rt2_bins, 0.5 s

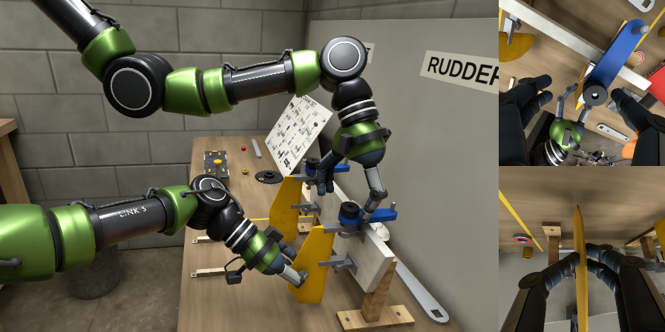R 607 27 106, 72 18 -67, -24 97 1, 1, tips 0 -10 145, 12 10 146, -12 8 147. L 684 47 253, -3 4 -100, 40 -91 -5, 76, tips 0 47 146, 12 -46 146, -12 -46 146. Base. Camera 440 -391 539, 13 89 -43, 99 -14 3

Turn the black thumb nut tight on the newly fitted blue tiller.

0 128 128 128 128 128 128 255 128 128 128 128 128 128 128 128 128 133 119 125 127 127 168 135 128 122 128 128 133 128 128 133 128 128 128 128
